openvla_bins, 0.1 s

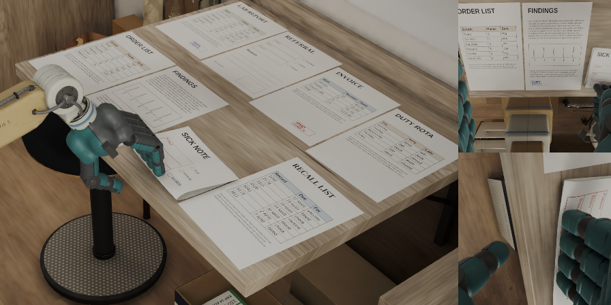R -199 33 1546, 39 55 74, 76 -64 7, 60, tips 0 -45 180, 43 41 184, 14 41 184, -14 41 184, -43 41 184. L -195 -416 1613, -6 80 60, 62 50 -61, 156, tips 0 97 180, 43 -93 183, 14 -93 183, -14 -93 183, -43 -93 183. Camera 1728, 5 -80 -60

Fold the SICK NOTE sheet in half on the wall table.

127 130 129 128 128 128 98 128 128 128 128 128 128 128 128 128 128 128 128 128 128 128 128 128 128 128 128 128 255 128 128 128 128 128 128 128 128 128 128 128 128 128 128 128
